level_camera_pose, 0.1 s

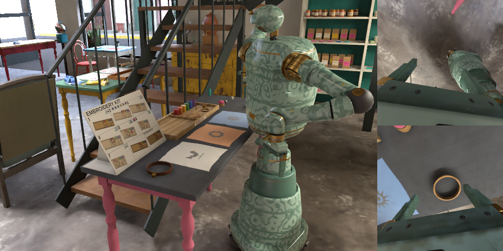R 402 581 2190, 0 100 1, 55 -1 84, 110. L 333 629 1201, 0 100 0, -30 0 96, 110. Base. Camera 1520, -1 35 94, 100 2 0
R600645798500600501555499584110 L583657550500600500470500596110 B500500500

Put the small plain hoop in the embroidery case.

R608647799500600501563499578110
